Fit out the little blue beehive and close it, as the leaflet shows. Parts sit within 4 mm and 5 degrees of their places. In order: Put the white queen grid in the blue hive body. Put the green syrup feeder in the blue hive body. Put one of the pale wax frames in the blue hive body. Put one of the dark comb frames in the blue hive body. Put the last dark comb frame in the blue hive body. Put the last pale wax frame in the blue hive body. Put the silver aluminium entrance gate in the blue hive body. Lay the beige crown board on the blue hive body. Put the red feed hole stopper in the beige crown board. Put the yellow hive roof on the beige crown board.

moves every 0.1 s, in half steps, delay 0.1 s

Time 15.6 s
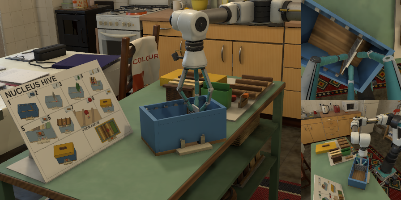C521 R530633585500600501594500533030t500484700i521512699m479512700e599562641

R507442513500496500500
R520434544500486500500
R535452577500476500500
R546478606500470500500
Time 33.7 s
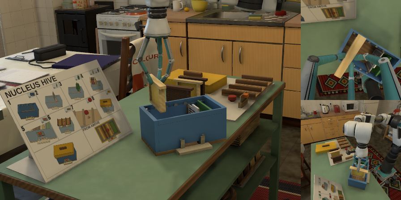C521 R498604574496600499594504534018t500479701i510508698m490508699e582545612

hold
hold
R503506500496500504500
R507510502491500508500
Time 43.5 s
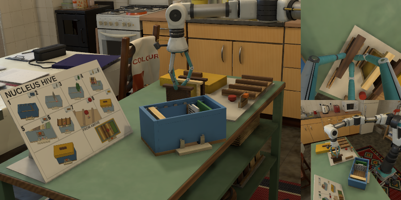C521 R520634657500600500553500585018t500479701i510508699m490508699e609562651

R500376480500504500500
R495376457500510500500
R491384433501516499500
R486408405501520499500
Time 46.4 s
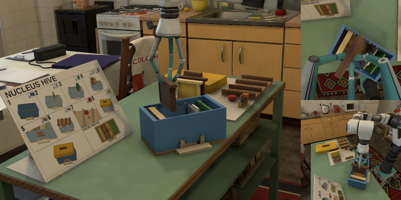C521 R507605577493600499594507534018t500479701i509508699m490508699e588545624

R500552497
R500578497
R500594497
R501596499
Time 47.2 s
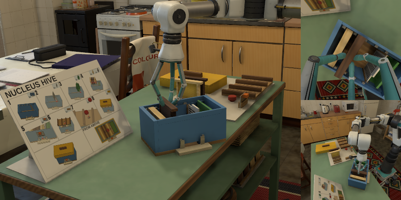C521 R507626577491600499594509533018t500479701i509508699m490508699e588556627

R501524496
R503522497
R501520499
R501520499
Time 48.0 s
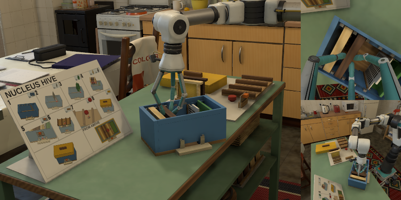C521 R507633577491600499594509533018t500479701i509508699m490508699e588560627

Rt500492500i512507500m488507500
Rt500488500i511506499m489506499
Rt500486500i511507499m489506499
Rt500489500i504503500m496503500
Rt500492501i499500501m501500501
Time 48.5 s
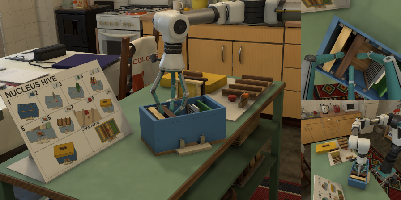C521 R507633577491600499594509533039t500473700i520514698m479514698e588560627

Rt500496502i497498501m503498501
Rt500499504i496498501m504498501
Rt500503504m502499500
Rt500503503i499499500
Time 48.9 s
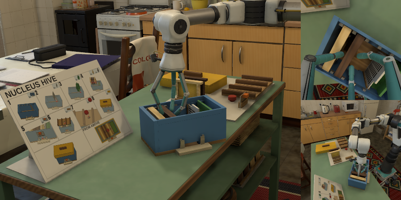C521 R507633577491600499594509534036t500473701i518514699m481513699e588560627

Rt500503500
Rt500502497
Rt500501497m500499500
Rt500499498i501499500
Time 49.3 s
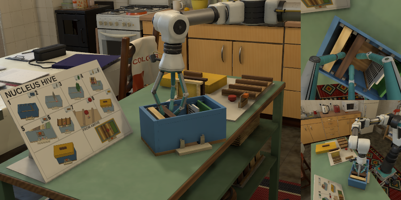C521 R507633577491600499594509533032t500477702i517513699m482513699e588560627

hold
R501484501
R503454506500498500500t500501500m500499501
R509438530501494499500i501500501
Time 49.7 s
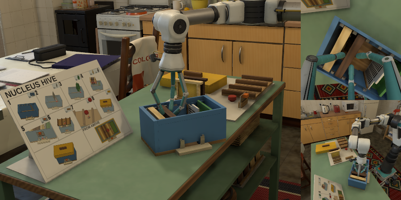C521 R507632578491600499594509534032t500476700i518512699m481512699e588560627

R521446568501488499500t500501499
R531470604503482497500t500501499
R536490627503478497500i500499500
R540502631503476497500m499500500
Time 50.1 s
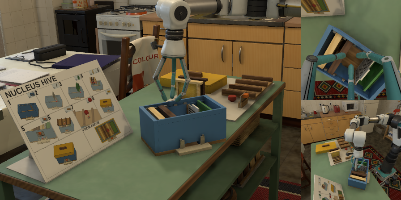C521 R510623589492600499591508540032t500478699i519512700m481511700e592555633

R539506632503476497500
R539508632501476496500
R539510632501476496500
R539510632501476496500
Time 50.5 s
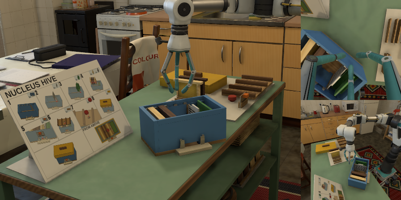C521 R517624612494600499585506553032t500478699i519511700m481511700e603556645

R539508632503476497500
R539508632503476497500
R539508632503476497500
R539508632503476497500
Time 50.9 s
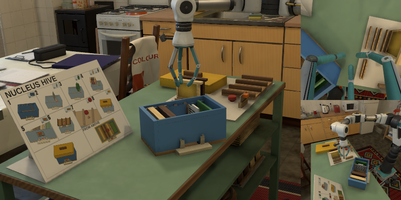C521 R523626634496600499577504564032t500478699i519511700m481511700e613557653

R537508631503476497500
R537508631503476497500
R539508632503476497500
R539508632503476497500
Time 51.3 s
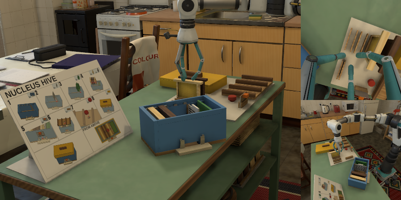C521 R529627657497600499567502574032t500478699i519511700m481511700e620558658

R539508632501476496500
R536508621501478496500
R531506601501482499500
R521504571501488499500
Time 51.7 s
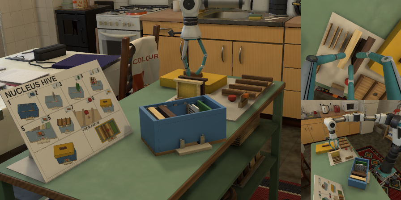C521 R535628678500600499557501582032t500478699i519511700m481511700e624559660

R512502538
hold
hold
hold
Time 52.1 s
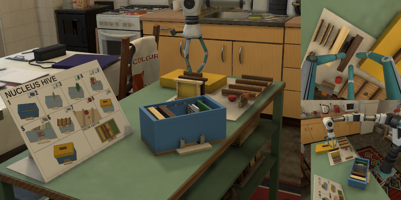C521 R537629686500600499554500584032t500478699i519511700m481511700e624559660

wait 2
R503510494t500497500i502501500m498501500
R503522494
R503536494i502501500
R503540497
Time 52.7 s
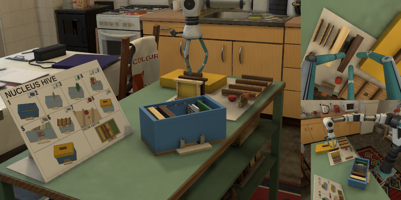C521 R538630685500600500554500584036t500475699i520512700m479512700e624559660

R503534497
R503524497
R501514496
hold
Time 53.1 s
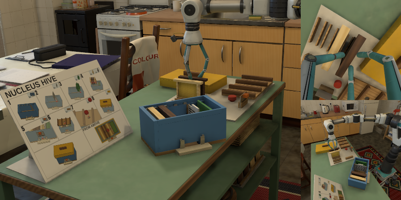C521 R538636685500600500554500584037t500475699i521512700m479512700e624562660

R500502497
hold
hold
Rt500507500i490494500m510494500
hold
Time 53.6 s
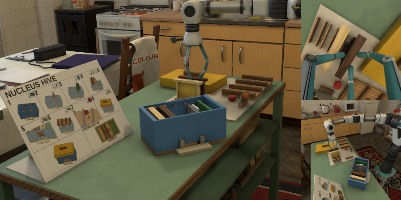C521 R538637685500600500554500584037t500475699i521512700m479512700e624563660

Rt500506500
Rt500509499i492494498m508494498
Rt500513498i490492497m510492497
Rt500516497i489489496m510489496
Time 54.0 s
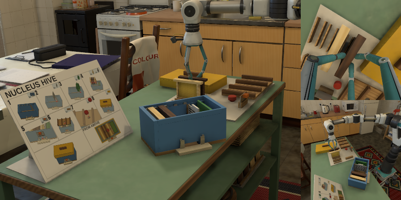C521 R538636685500600500554500584023t500478701i513509700m487509700e624563660

Rt500519495i491487495m509487495
Rt500522493i493485495m508485495
Ri494484494m506483494
hold
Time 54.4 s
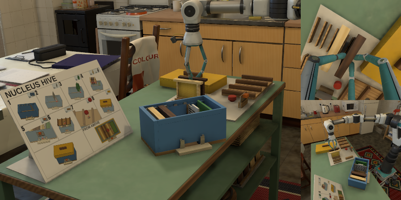C521 R538636685500600500554500584019t500479701i510508700m490509700e624563660

hold
hold
R503466497
R501432496
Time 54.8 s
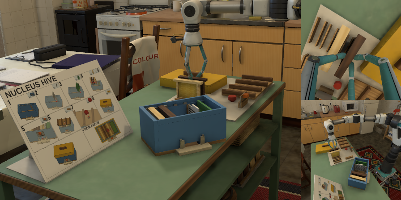C521 R538637685500600500554500584019t500479701i510508699m490508699e624563660

R500392492
R499374482500502500500
R494370462500506500500e486436488
R490376440501510499500e485436484
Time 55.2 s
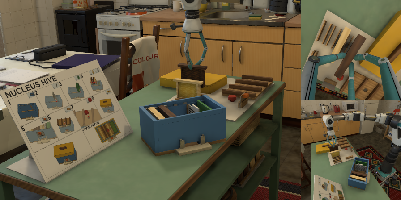C521 R537620684500600500554501584018t500479701i510508699m490508699e624556660

R485398412501514499500e485448484
R479422389501518499500e481462483
R474452372500522500500e478478483
R471474364500524500500e473486481
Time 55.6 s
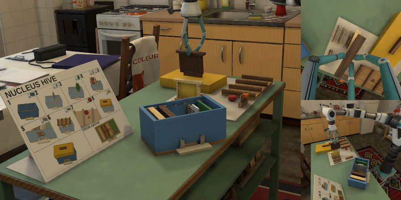C521 R534603670500600500561500579018t500479701i510508699m490508699e623547658

R473492359500526500500
R474502358500526500500
R473504357500526500500
R472504358497526500500
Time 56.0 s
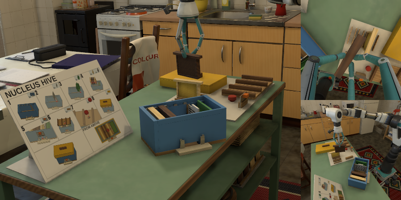C521 R530602648500600501572499569018t500479701i510508699m490508699e618545655

R472504358497526500500
R472506358500524500500
R472508358500524500500
R473506357500524500500
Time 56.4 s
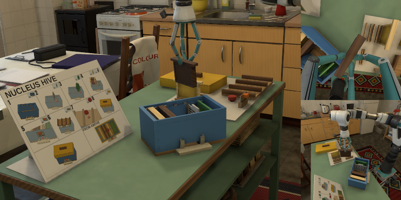C521 R525602625500600501581500558018t500479701i510508699m490508699e610545649

R473506357499526501500
R473506359499526501500
R473506359499526501500
R473504362500524500500
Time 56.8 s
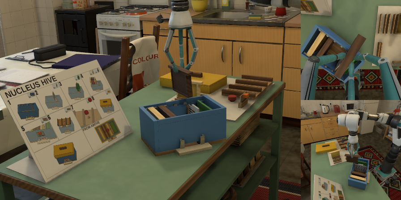C521 R520603601500600500589500546018t500479701i510508699m490508699e600545640

R477504378500522500500
R482504401500518500500
R488502439
hold
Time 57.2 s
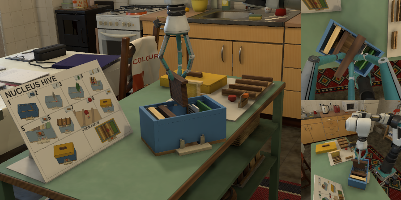C521 R516604582500600501594500535018t500479701i510508699m490508699e591544629

hold
hold
R504506499497500506500
R506508497494498511500
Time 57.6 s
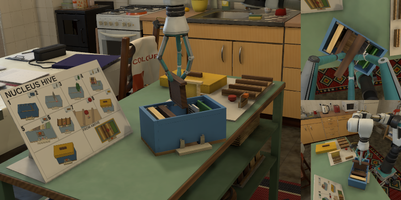C521 R515604580500600500594500533018t500479701i510508699m490508699e590544627

R509510497494498514500
R509510497494498514500
R506518497e517506523
R503530497
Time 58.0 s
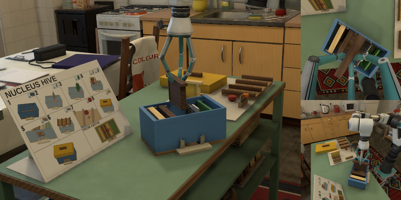C521 R516605580492600497594508534018t500479701i510508699m490508699e593546632

R501554499
R500576497
R500592497
R500594497
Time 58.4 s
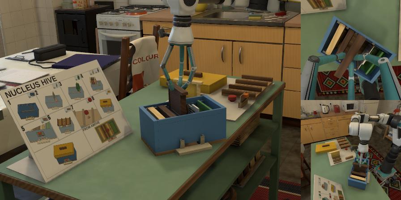C521 R516614580492600496593509534018t500479701i510508699m490508699e594549634

R503580497
R503560497
R503542497
R503532497
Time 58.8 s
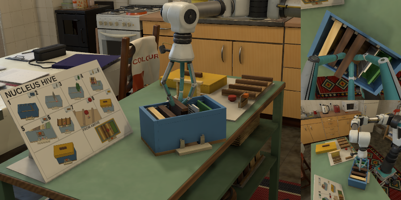C521 R516627580492600496593509534018t500479701i510508699m490508699e594556635

R501526496
R500522497
R500520497
R500522497t500507497i502498501m497498502
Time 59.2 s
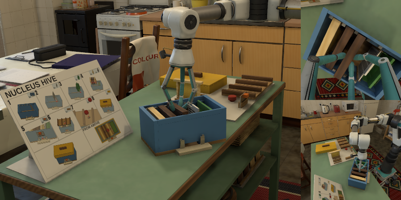C521 R516631580491600496593509534018t500479701i510507699m490507698e594558635

Rt500510496i503497502m495498503
R501506496t500513494i504496502m495496502
Rt500516494i503492501m496493501
Rt500518494i502489499m498490498
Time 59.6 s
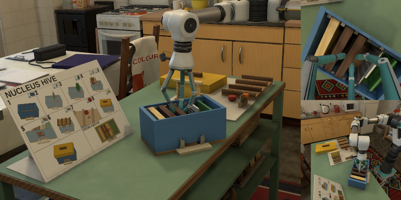C521 R516633580492600496594509534022t500480699i512510701m487510701e594560635

Rt500519495i501486496m500487496
hold
Rt500496501i516509501m484510501
Rt500494501i520513503m481512503
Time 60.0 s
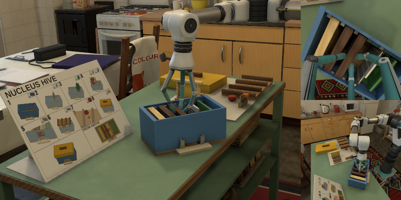C521 R516633580492600496594509534022t500479699i513509700m487509700e594560635

Rt500493502i521514504m479514504
Rt500496501i518512500m482511500
Rt500499501i509505499m491505499
Rt500502499i502500498m498501498
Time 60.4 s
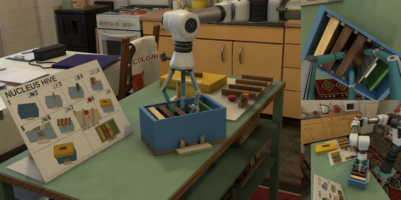C521 R516633580492600496593509534067t500475700i540526703m460526703e594560635

Rt500504498i497498499m502498499
Rt500504499
Rt500501500i500499499m500499499
hold
Rt500499501
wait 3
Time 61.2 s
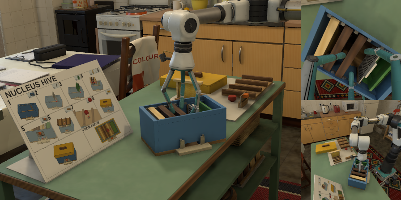C521 R516633580492600496593509534064t500477700i539524701m461524701e594560635

R501472501t500500499i501499499m499499499
R503444514500498500500
R508436545501490499500
R514452581504482499500i501500500
R519478612503478497500
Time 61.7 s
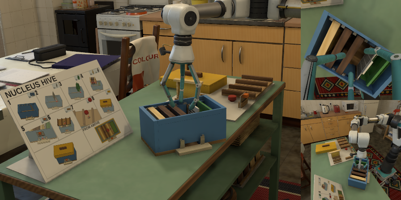C521 R516626582492600496593509536064t500477699i540523700m460523700e595556636

R519496626503474497500
R520506631503474497500
R520510631504474499500
R522510629504474499500
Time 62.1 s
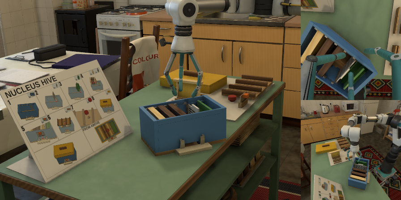C521 R519624602494600497587507549064t500477699i540523700m460523700e603556645

R522508629504474496500
R520508628504474496500
R519508629504474496500
R519510629503474497500
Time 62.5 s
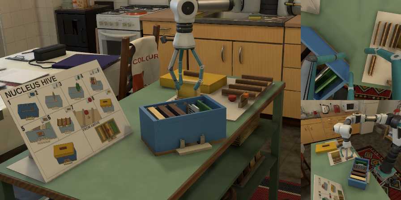C521 R522625624496600498579505561064t500477699i540523700m460523700e611557652

R522508629503472497500
R522508629503472497500
R522508629504472499500
R520508628503474497500
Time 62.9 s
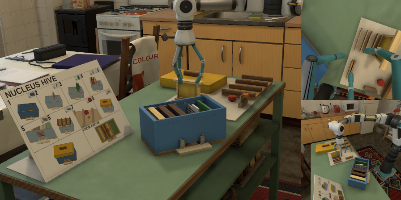C521 R526627646498600498569503573064t500477699i540523700m460523700e617558656

R520508625503474497500
R518508608503478497500
R515506585504482499500
R510504551
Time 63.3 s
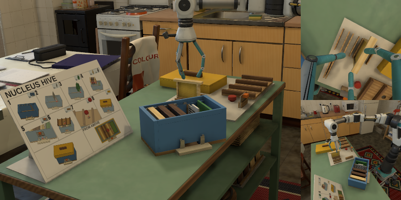C521 R529628667499600499557501582064t500477699i540523700m460523700e619558657

hold
hold
hold
R500500497500500500500
